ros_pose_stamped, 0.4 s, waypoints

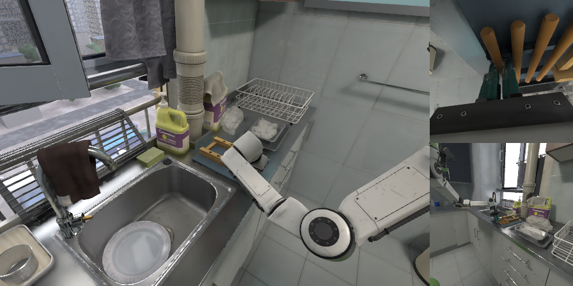R 780 -120 201, -5 -57 -82, 100 -9 0, 11. Base. Camera 617 566 780, 39 -73 -57, -86 -50 6
pose: {position: {x: 0.7795, y: -0.1204, z: 0.2010}, orientation: {x: 0.703, y: 0.644, z: -0.223, w: 0.204}}
gripper: {position: 0.0105}
base: {forward: 0.0000, left: 0.0000, turn_left: 0.000}

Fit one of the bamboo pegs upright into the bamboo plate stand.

pose: {position: {x: 0.7795, y: -0.1204, z: 0.2050}, orientation: {x: 0.702, y: 0.645, z: -0.221, w: 0.207}}
gripper: {position: 0.0000}
base: {forward: -0.0002, left: 0.0001, turn_left: 0.000}
